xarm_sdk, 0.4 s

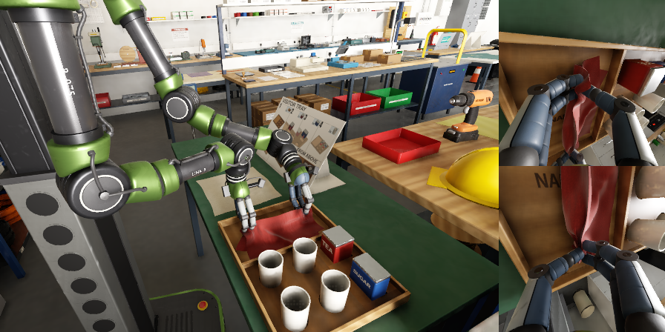R 349 -101 49, 9 -45 -89, 17 -87 46, 0, tips 0 -5 142, 12 8 144, -12 6 145. L 540 -78 49, 9 -45 -89, 18 -87 46, 0, tips 0 4 141, 12 -7 144, -12 -7 144. Base. Camera 253 -704 579, 16 87 -47, 98 -21 -4
right.set_servo_cartesian([349.0, -101.3, 48.5, 152.4, -0.1, 11.4])
right.set_gripper_position(0)
right.move_thumb(0.0, -5.1, 141.8)
right.move_index(11.5, 8.3, 143.5)
right.move_middle(-11.5, 5.8, 145.2)
left.set_servo_cartesian([540.0, -78.3, 49.3, 152.4, 0.1, 11.6])
left.set_gripper_position(0)
left.move_thumb(0.0, 4.4, 141.3)
left.move_index(11.5, -6.5, 143.7)
left.move_middle(-11.5, -6.6, 144.2)
base.move(0.0, 0.0, 0.0)

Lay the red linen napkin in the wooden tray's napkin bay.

right.set_servo_cartesian([346.6, -86.1, 34.6, 150.3, 0.0, 11.3])
right.move_thumb(0.0, 10.6, 133.4)
right.move_index(11.5, -2.1, 138.6)
right.move_middle(-11.5, -11.4, 136.8)
left.set_servo_cartesian([536.7, -60.6, 34.3, 150.1, -0.2, 11.5])
left.move_thumb(0.0, -9.7, 133.1)
left.move_index(11.5, 5.1, 138.4)
left.move_middle(-11.5, 6.4, 138.1)
base.move(0.1, -0.1, 0.0)
